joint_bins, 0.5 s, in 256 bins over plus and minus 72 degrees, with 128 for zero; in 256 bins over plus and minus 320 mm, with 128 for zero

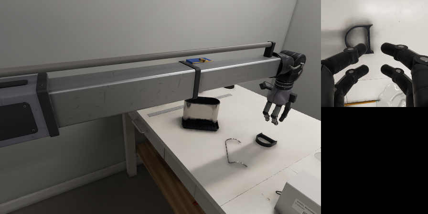R joints 92 300 298 1 -81 -5, 23 -1115 976, 1 -15 -99, 6 -99 15, 19, tips 18 -18 147, 18 17 147, -18 17 147, -18 -17 147. Torso joints 889. Camera -348 -359 1394, 77 -43 -48, -48 -88 2

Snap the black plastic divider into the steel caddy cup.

128 128 128 128 127 128 40 128 128 128 128 128 128 128 128 128 128 128 128 110
